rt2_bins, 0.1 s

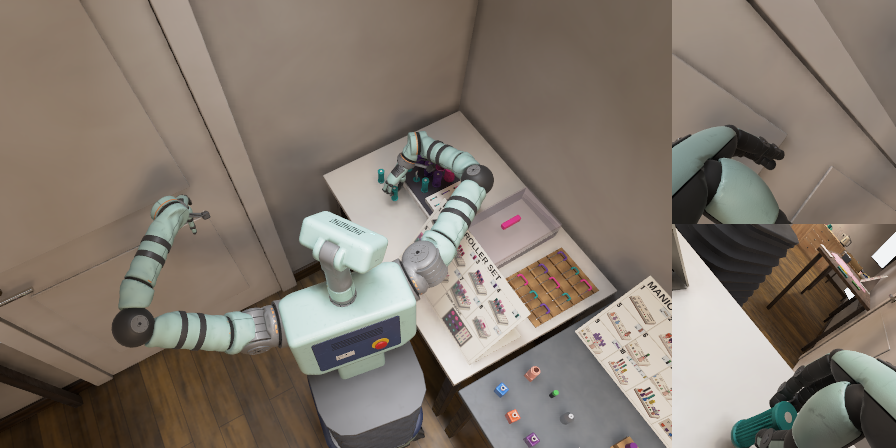R 483 -318 88, 0 0 -100, -25 97 0, 18, tips 13 25 104, 18 55 105, 3 55 105. L 442 331 373, 0 0 -100, -100 0 0, 81, tips 13 10 103, 18 -89 104, 3 -90 105. Base. Camera -432 72 1617, 49 -9 -87, -31 -95 -8

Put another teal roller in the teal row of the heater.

0 134 115 145 128 128 111 246 129 129 128 128 127 128 128 128 128 128 128 128 128 128 128 0 128 128 128 128 128 128 128 128 128 128 128 128
